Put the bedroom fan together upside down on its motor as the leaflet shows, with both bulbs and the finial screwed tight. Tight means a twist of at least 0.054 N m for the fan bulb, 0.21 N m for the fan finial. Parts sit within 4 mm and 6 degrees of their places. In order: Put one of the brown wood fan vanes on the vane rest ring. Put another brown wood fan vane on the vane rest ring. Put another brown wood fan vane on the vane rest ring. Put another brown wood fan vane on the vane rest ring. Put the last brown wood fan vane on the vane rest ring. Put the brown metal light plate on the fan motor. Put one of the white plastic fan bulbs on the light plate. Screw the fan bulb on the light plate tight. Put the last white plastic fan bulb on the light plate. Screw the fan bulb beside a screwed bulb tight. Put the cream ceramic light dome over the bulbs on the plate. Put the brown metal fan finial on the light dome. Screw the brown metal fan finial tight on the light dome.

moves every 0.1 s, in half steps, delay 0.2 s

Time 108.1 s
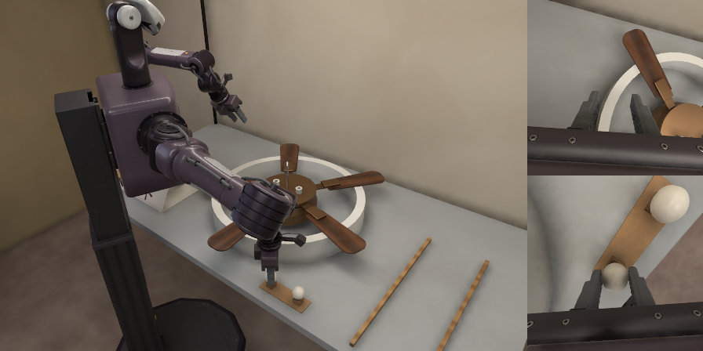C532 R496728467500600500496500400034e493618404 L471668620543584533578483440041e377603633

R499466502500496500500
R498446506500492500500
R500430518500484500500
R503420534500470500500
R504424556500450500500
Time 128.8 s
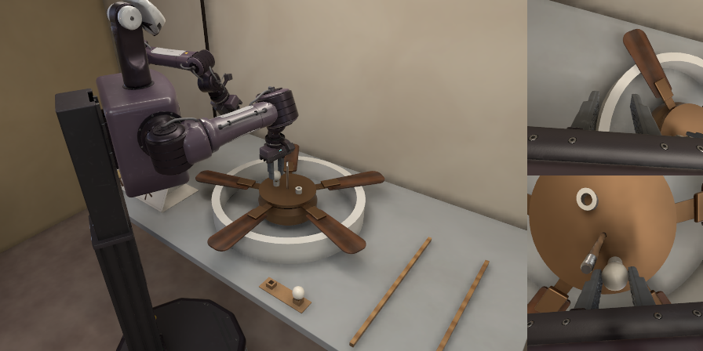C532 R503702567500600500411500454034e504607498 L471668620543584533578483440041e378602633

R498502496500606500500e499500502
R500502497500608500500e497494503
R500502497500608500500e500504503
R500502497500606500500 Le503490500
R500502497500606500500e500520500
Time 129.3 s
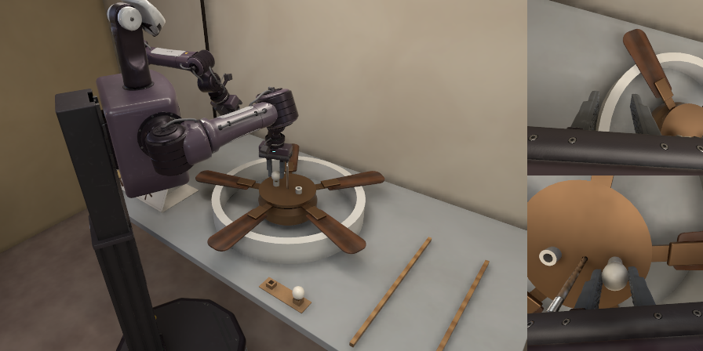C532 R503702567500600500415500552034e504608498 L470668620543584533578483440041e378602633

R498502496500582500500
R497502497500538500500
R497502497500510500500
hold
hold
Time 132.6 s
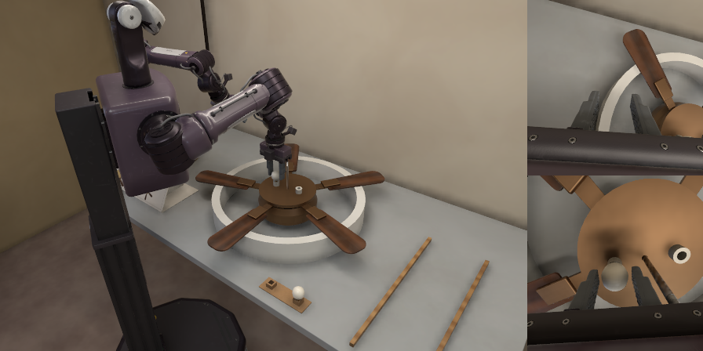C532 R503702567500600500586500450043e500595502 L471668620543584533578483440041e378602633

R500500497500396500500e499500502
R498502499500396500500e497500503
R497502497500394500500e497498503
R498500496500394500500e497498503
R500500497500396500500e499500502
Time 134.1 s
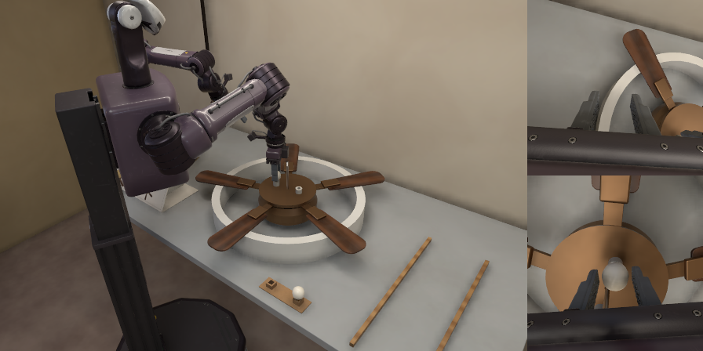C532 R503702567499600500522500598035e498592503 L471668620543584533578483440041e378602633

hold
R498500499501524498496
R498500499501568498500
R498500499500596500500
R500500497502604501500
R500500497501606498500
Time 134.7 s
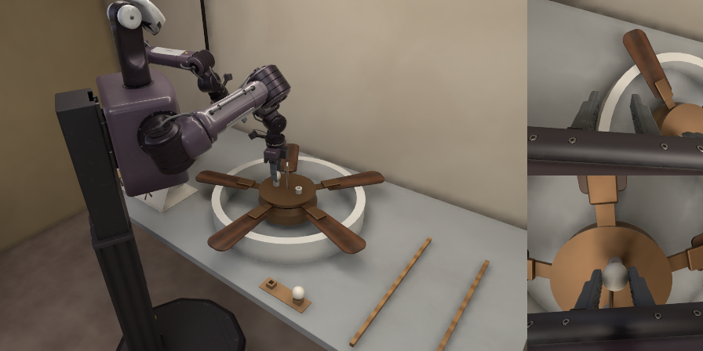C532 R503702568500600500553500585034e500596501 L471668620543584533578483440041e378602633

R500500497500606500500
R497502497500604500500
R498502496501604498500
R498502496501606498500
R500502497500606500500e503516500
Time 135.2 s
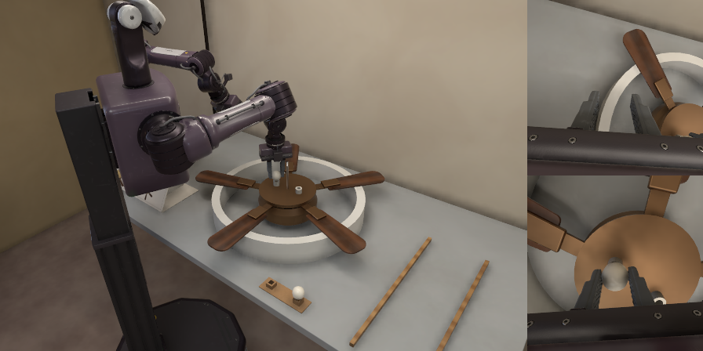C532 R503702567500600500600500500034e504605498 L471668620543584533578483440041e377602633

R500502497500606500500e496502505 Le504502501
R500502497500606500500e496496505
R498502496500604500500e497496503
R498502496500604500500e497498503
R498502496500606500500e497502503
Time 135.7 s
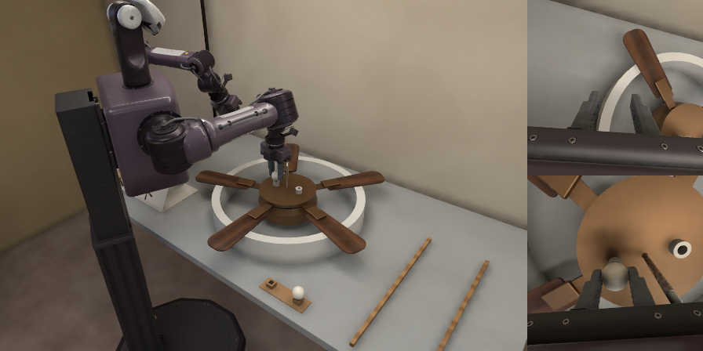C532 R503702567500600500552500415034e504607498 L471668620543584533578483440041e377603633

R498502496500606500500e496500507 Le503494500
R498502496500606500500e499502504
R498502499500606500500e499502504
R497502497500582500500
R500502494499538502500
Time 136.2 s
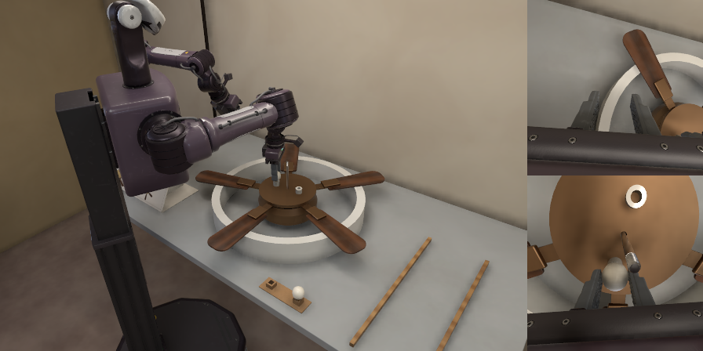C532 R503702567500600500455500411034e504608498 L471668620543584533578483440041e378602633

R499502492499510502500
hold
hold
R498500496500500500500
hold
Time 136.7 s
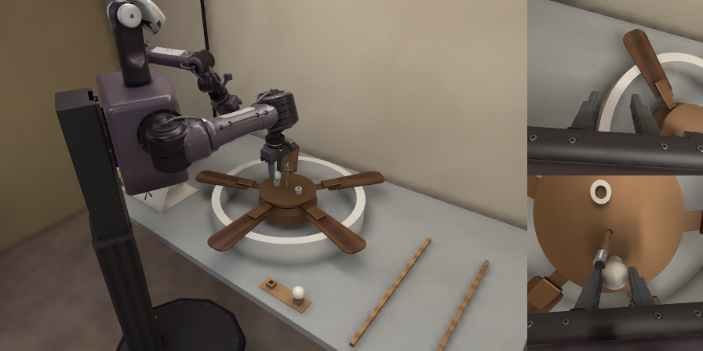C532 R503702568500600500433500425034e505609498 L471668620543584533578483440041e378602633

hold
hold
R498500496
hold
hold
hold
R498500496500500500510
R498500496500500500509
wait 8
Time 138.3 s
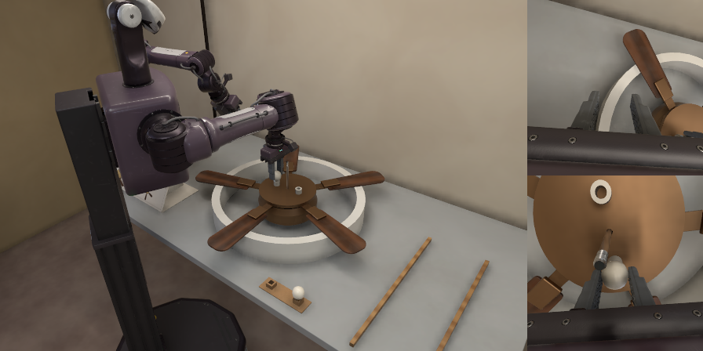C532 R503702568500600500433500425043e504609498 L471668620543584533578483440041e378602633

hold
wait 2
R500490494
R499478492498500499500e498472499
R497466482498492499500e498456496
R493460468498478499512e506456481
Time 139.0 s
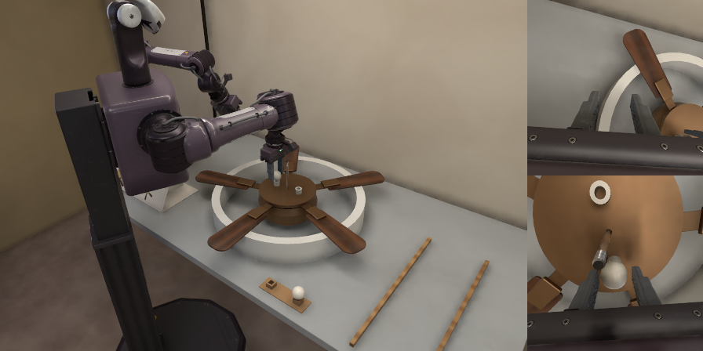C532 R503701568500600500433500425043e504606497 L471668620543584533578483440041e378603633

R492466445497460500500e514460462
R491482424497442500500e520464446
R494502403497428500500e523466430
R499516388499418502500
R505522383499414502500
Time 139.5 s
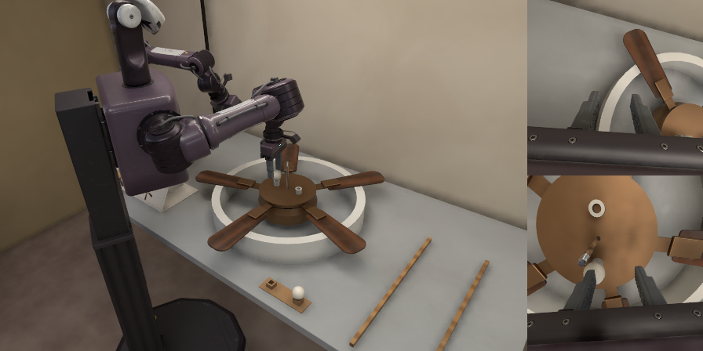C532 R502693554501600498465499406055e509595484 L471668620543584533578483440041e378602633

R512522381500412503500
R515520381500414503500
R518518381500416503500e498476401
R518520381500414503500e495496393
R517522382500414503500e493534373
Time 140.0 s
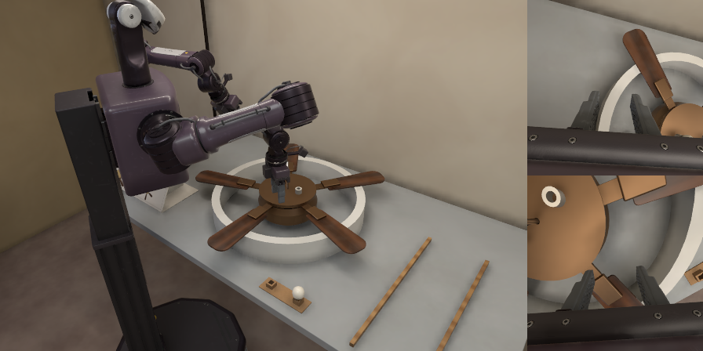C532 R505698522501600499545499411055e513590457 L471668620543584533578483440041e377603633

R514526383500414503500e483556369
R514530380499414502500e469556373
R512530381499414502500e456550383
R512528381500414500500
R512524384500416500500
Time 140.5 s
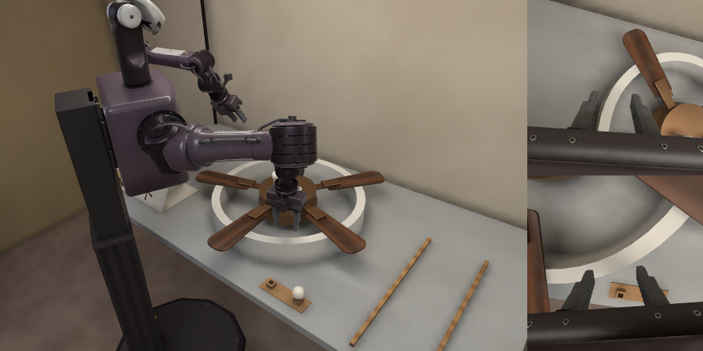C532 R510705489499600499596501472055e506603421 L471668620543584533578483440041e377602633

R511520389500418500500
R509516400500426500500e423532421
R509514413501436498500e425536433
R506510434500452500500e441524458
R505504457500470500500
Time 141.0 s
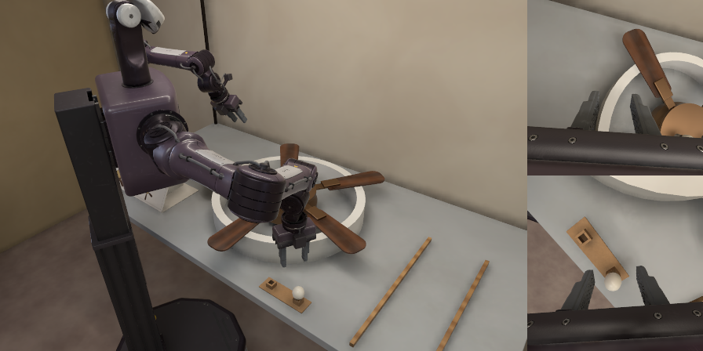C532 R514710459500600500589501545055e485611397 L471668620543584533578483440041e377603633

R503502479500484500500
hold
hold
hold
hold
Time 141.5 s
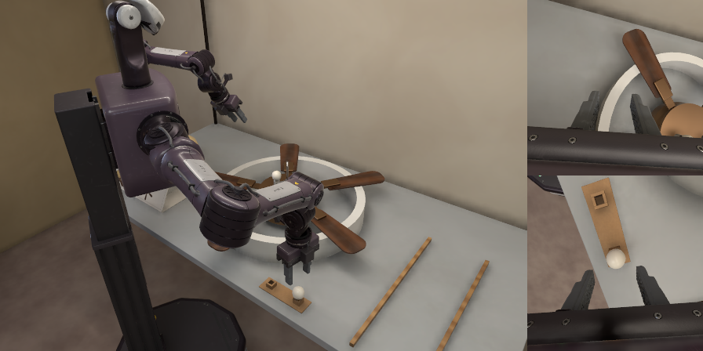C532 R515711451500600500578500562055e480613394 L471668620543584533578483440041e378603633

hold
hold
R496502502
hold
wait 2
R498512499
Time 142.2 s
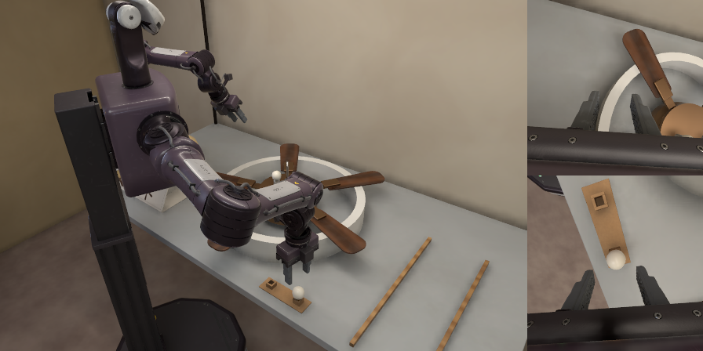C532 R515711451500600500578500562055e480613394 L471668620543584533578483440041e377603633

R500524497
R501536498
R501546498
R500550500
R500548497e515512510 Le502496501
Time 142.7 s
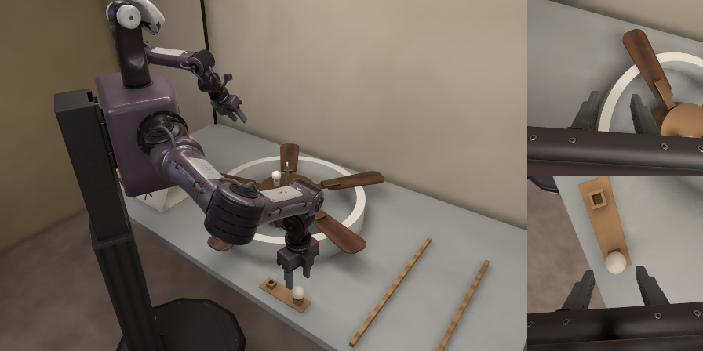C532 R515718451499600500578500562055e483613396 L471668620543584533578483440041e377603633

R498538499
R496528499
R500518500
R500512500
hold
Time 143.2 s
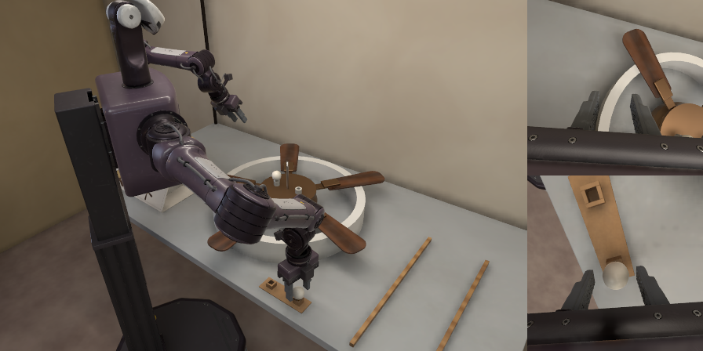C532 R515727451500600500578500562055e486615398 L471668620543584533578483440041e377603633

hold
R497502500501500498476
hold
R498502499
hold
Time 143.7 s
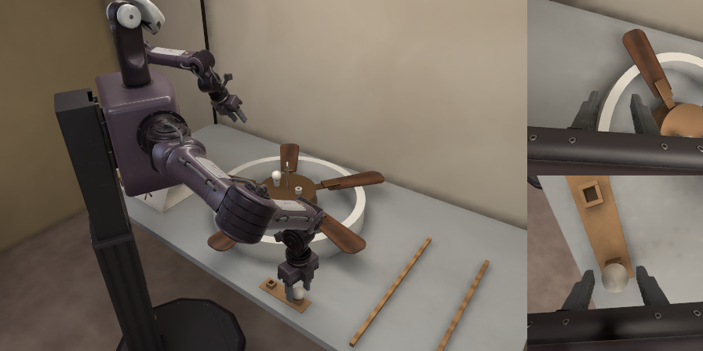C532 R515728451500600500578500562055e486615398 L471668620543584533578483440041e377603633

hold
hold
hold
hold
R498494499
R497482500
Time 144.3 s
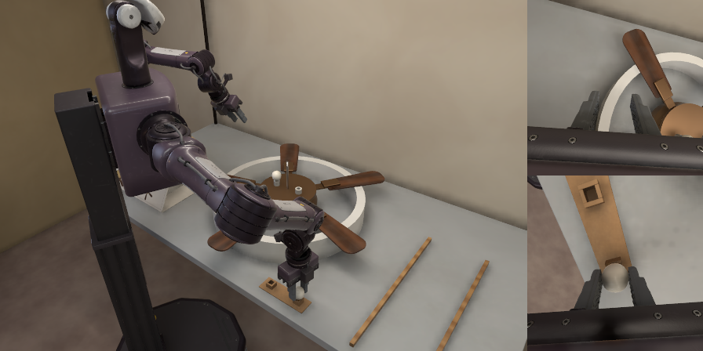C532 R515728451500600500578500562034e486615398 L471668620543584533578483440041e377603633

R497464503
R499446507
R502428520497496500500
R501420535499494502500
R503424555499490502500
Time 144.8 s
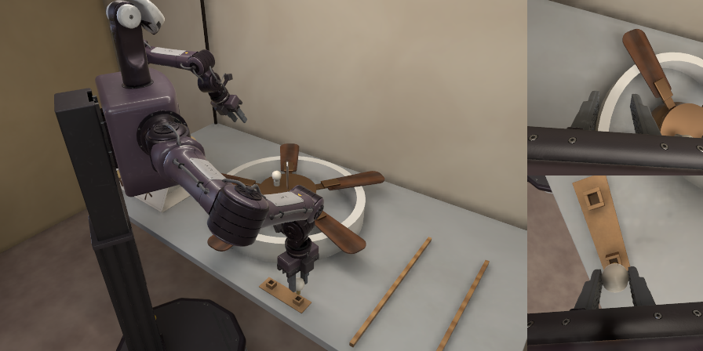C532 R515716453500600500577500563034e483614396 L471668620543584533578483440041e377603633

R504434575500488500500
R506448592500484500500
R508462602500482500500e577470574
R508468607500482500500e578458593
R507472609500482500500e569448601
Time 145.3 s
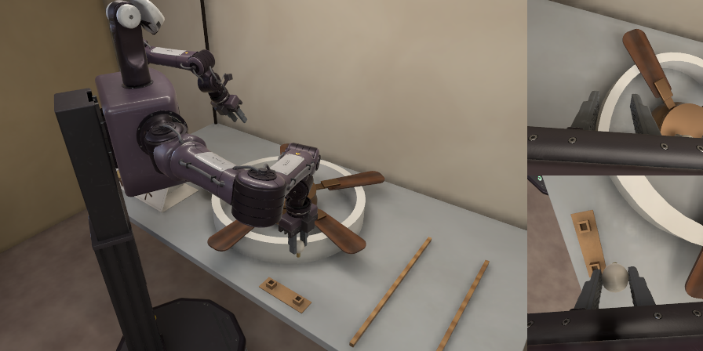C532 R517699475500600500569500573034e497608408 L471668620543584533578483440041e378602633

R505472607500482500500e556450604
R507472606500482500500e544450606
R507472609503480500500e532452607
R508472607503480500500e522464606
R508474607500482500500
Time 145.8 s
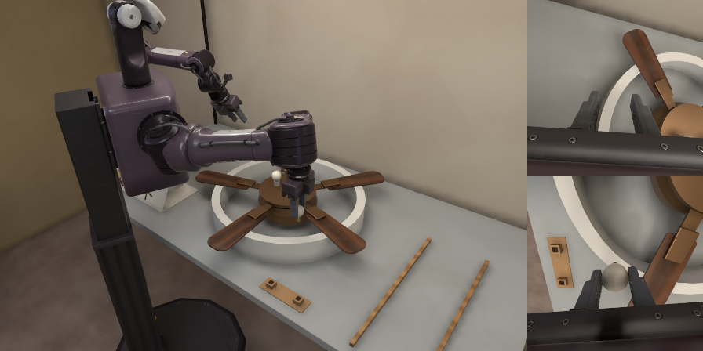C532 R519690505500600500555500584034e511595437 L471668620543584533578483440041e377603633

R507474606500482500500
R507474606501482498500e495468607
R508478604501482498500e485466606
R509490600503482500500
R507508590502484501500
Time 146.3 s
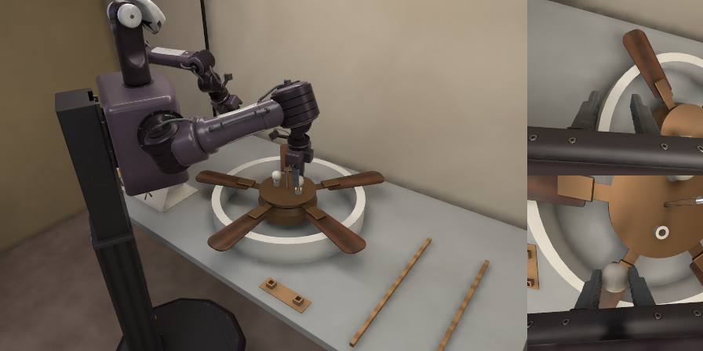C532 R521683536500600499539501592034e512588467 L471668620543584533578483440041e377603633

R505528571500486500500
R504542551501490498500
R502546528
R501542508501498498500
R498532499
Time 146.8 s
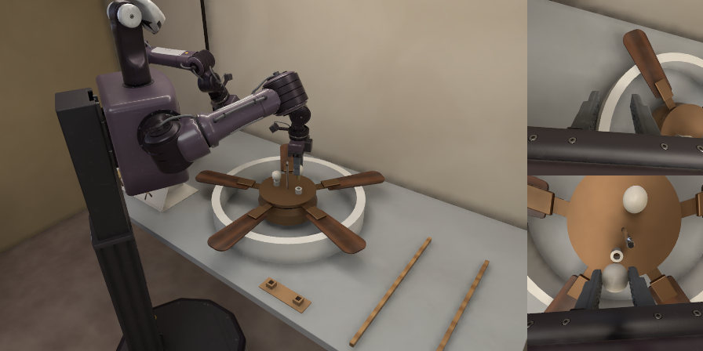C532 R523691554500600499529501596034e508593486 L471668620543584533578483440041e378603633

R498518496
hold
R498502499
hold
hold
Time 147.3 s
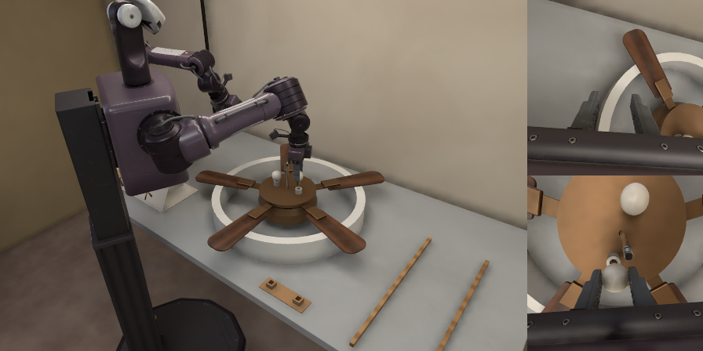C532 R523695554500600500528500596034e508596487 L471668620543584533578483440041e377603633

hold
hold
R500502494
hold
R500500494
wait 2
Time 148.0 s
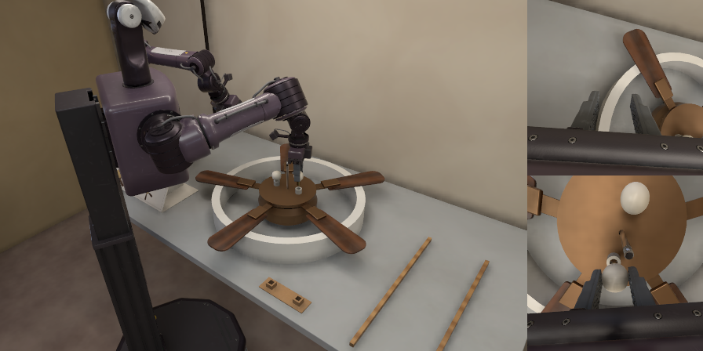C532 R523695554500600500528500596034e508596487 L471668620543584533578483440041e377603633

hold
R500504497
R498508496
R497512495502500501500
R498512496
R500510494
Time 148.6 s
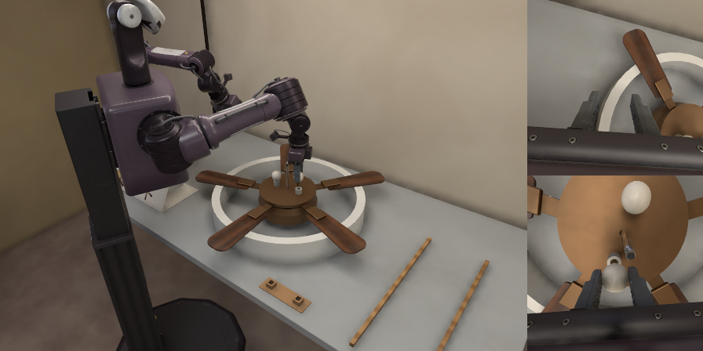C532 R523696554500600500528500596034e509597486 L471668620543584533578483440041e377603633

R498510496
R498512496
R498512499
R498510499
R500510497
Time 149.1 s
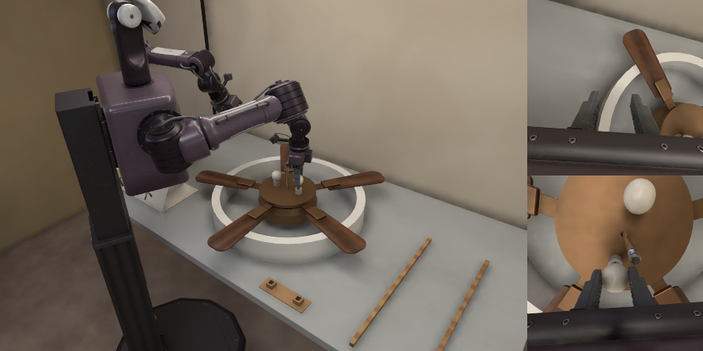C532 R523699553499600500528500596034e509598487 L471668620543584533578483440041e377603633

R500510497
hold
R498504496
hold
hold
R497502497500544500500
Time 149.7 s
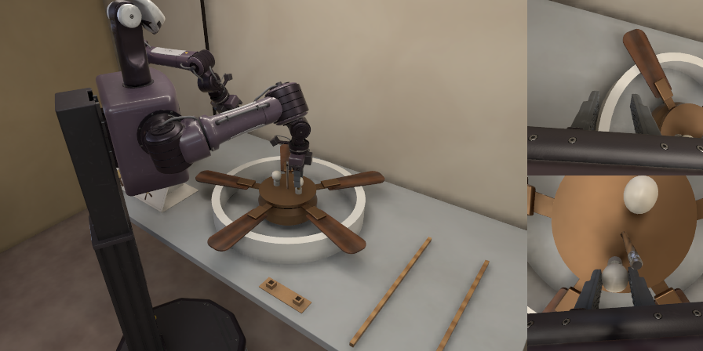C532 R523701553500600500528500596034e509599487 L471668620543584533578483440041e377603633

R497502497500588500500
R500502497500604500500
R500502497500604500500
R500502497500604500500
R500502497500604500500e501506498
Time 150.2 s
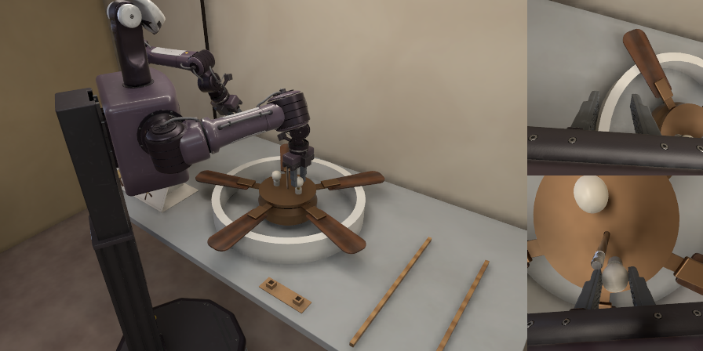C532 R523701553500600500585500553034e511605485 L471668620543584533578483440041e377603633

R498502499500604500500e498494506
R498502499500604500500e499500504
R497504497500604500500e499502504
R498504496500604500500e500498500
R498504496500604500500e499496502
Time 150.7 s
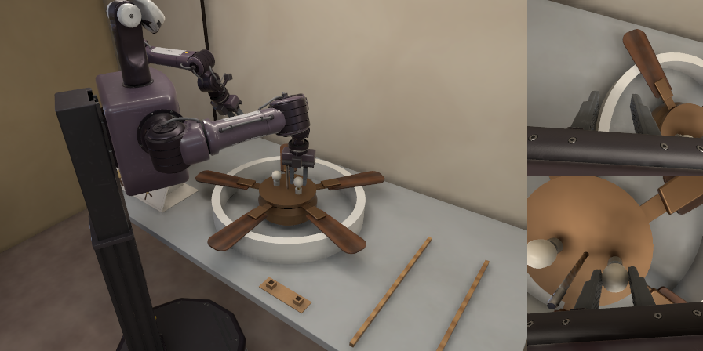C532 R523701553500600500590500457034e511606485 L471668620543584533578483440041e377602633

R498504496500604500500e498500506
R497504497500604500500e499504504
R497504497500606500500e498500506
R497504497500604500500e498502506
R497504497500604500500e498502506
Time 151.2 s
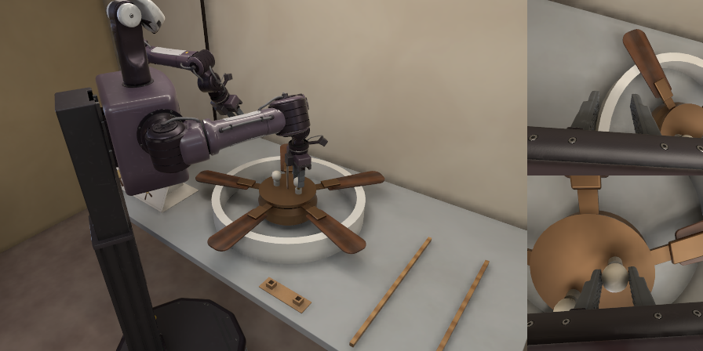C532 R523701553500600500511500401034e511606485 L471668620543584533578483440041e377603633

R497504497500604500500e498498506
R497504497500604500500e498500506
R497504497500604500500e498500506
R497504497500604500500e498502506
R497504497500604500500e498500506
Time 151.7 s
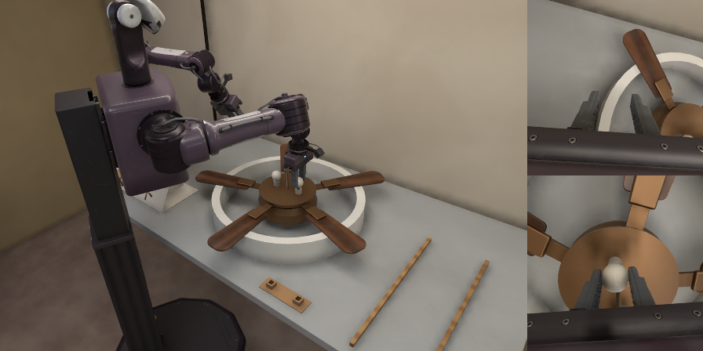C532 R523701553500600500422500437034e511607485 L471668620543584533578483440041e377603633

R498504499500604500500e498496506
R498504499500604500500e499504504
R498504499500604500500e500500500
R498504499500604500500e500498500
R498504499500604500500e500498500
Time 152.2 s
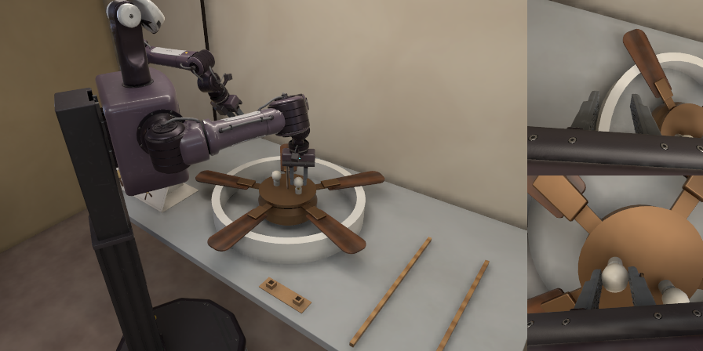C532 R523701553500600500405500531034e511607485 L471668620543584533578483440041e377603633

R498504499500604500500
R498504499500596500500
R500504497501560498500
hold
R500504497500502500500
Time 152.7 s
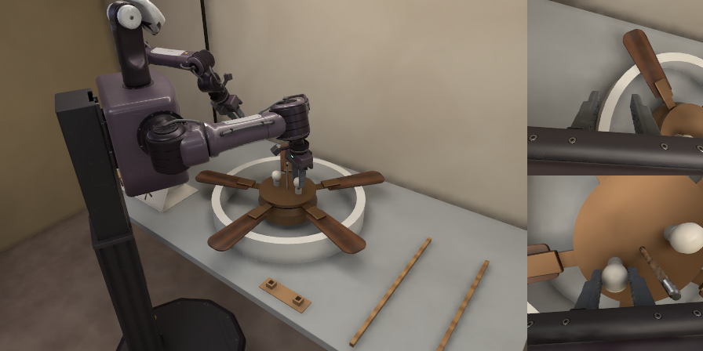C532 R523702553500600500461500592034e511610484 L471668620543584533578483440041e377603633

hold
hold
R500502497500500500500
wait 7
R500500497500500500510
R500502497500500500509
hold
hold
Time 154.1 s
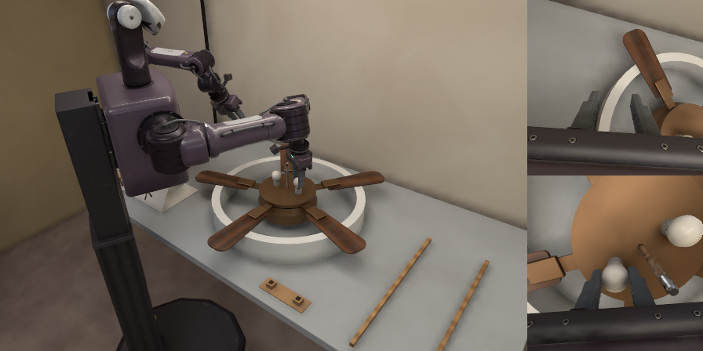C532 R523702553499600500463500593034e511610484 L471668620543584533578483440041e377603633

hold
R497500497501470498500
R497502497501428498500
R497502497500402500500
R497502497500396500500e491468516
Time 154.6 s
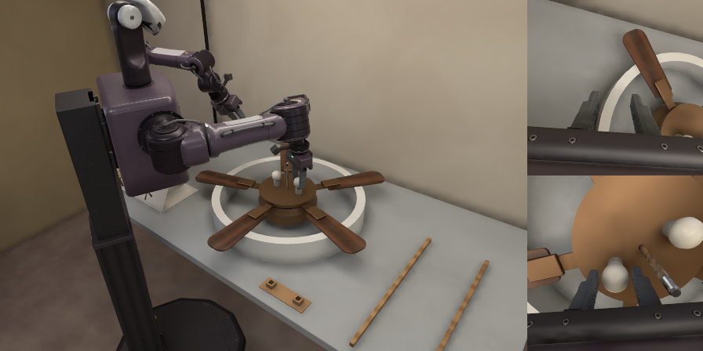C532 R523702553500600500448500585043e511609484 L471668620543584533578483440041e377603633

R500500497500394500500
R500500497500394500500
R497500497500396500500
R498500496500396500500e490470512
R500500497500394500500
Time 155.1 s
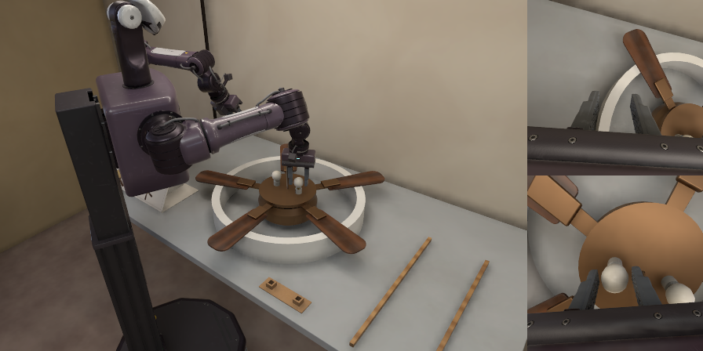C532 R523702553500600500400500502043e509601487 L471668620543584533578483440041e377603633

R500500497500394500500
R500500497500394500500
R500500497500396500500e492484509
R497502497500396500500e496494505
R497502497502396501500e499500502
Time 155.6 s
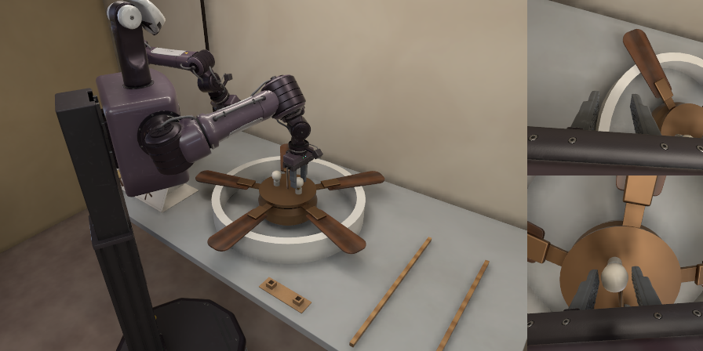C532 R523701553500600499446500416043e507595490 L471668620543584533578483440041e377603633

R500500497500394500500e500502500
R500500497500394500500e499498502
R498502499500396500500e497496503
R498500499500394500500e499500502
R498500496500394500500e500500500
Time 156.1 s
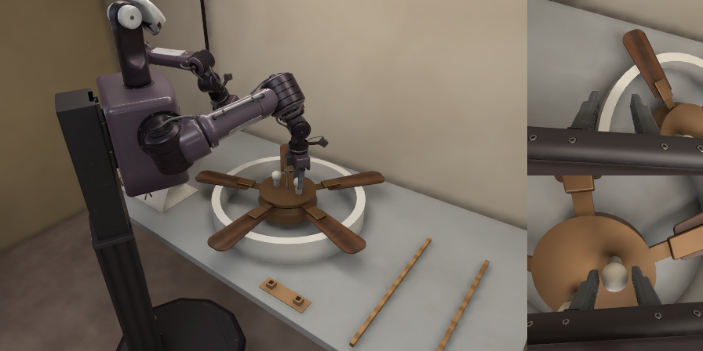C532 R523701553500600500543499409043e506594490 L471668620543584533578483440041e377603633

R498502496502396501500e499498502
R500500497502396501500e497496503
R498500499500394500500e499500502
R498500499501394498500e500502503
R500502497500396500500e497498503
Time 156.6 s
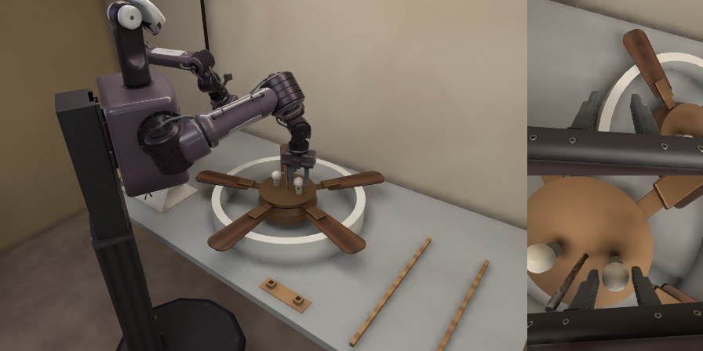C532 R523701553500600500599500488043e506594489 L471668620543584533578483440041e377603633

R500502497500424500500
R498500499500466500500e499500502
hold
R500502497500500500488
hold
